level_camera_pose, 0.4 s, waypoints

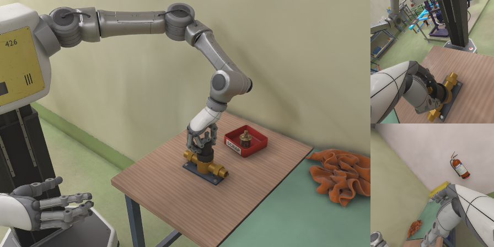R -256 536 577, 71 18 67, 70 -11 -71, 104, tips 9 -10 133, 25 112 135, 7 113 135, -11 113 131. L 39 751 1004, 19 98 7, 91 -20 37, 37, tips 14 -23 134, 26 -76 135, 7 -76 135, -11 -44 66. Base. Camera 1665, -2 55 83, 100 3 0
R436634394571518567570489429104t500500500i500500500m500500500r500500500 L510688501519598507591480537037t500500500i500500500m500500500r500500500 B500500500

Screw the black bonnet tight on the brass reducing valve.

R436634394571518568570489429104 L510688501518598490586480453023t501478495i498510498m500510497r500499496
